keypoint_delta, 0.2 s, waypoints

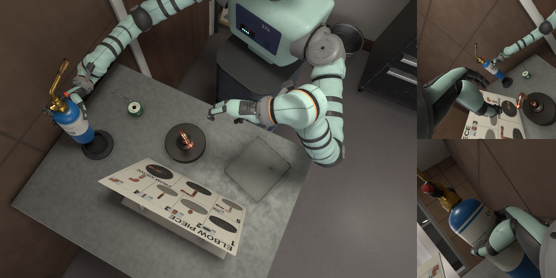R -420 719 308, 36 3 -93, -92 -18 -36, 64, tips 11 4 104, 17 83 106, 4 79 106. L 38 606 263, -34 94 5, 93 35 -13, 53, tips 13 -7 104, 17 -72 105, 3 -72 105. Base. Camera 979, -1 95 32, 100 1 0

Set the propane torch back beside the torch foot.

R480500496500489505530509507t508544490i500483502m500483498 L501500500500499501500499501i500500500m500501500 B500500500
